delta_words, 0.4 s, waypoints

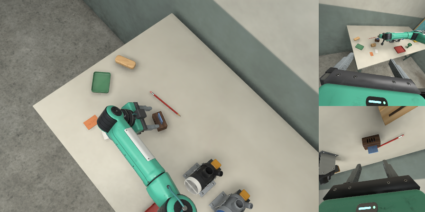R 57 1121 427, 70 66 29, -37 -3 93, 66. L -524 805 440, 84 52 16, 24 -9 -97, 110. Camera 2052, 7 92 39, 100 -8 0

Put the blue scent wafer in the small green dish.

R right 12 down 34 away 16 tipnear 2 ccw 1 close 4 L near 1 tipaway 0
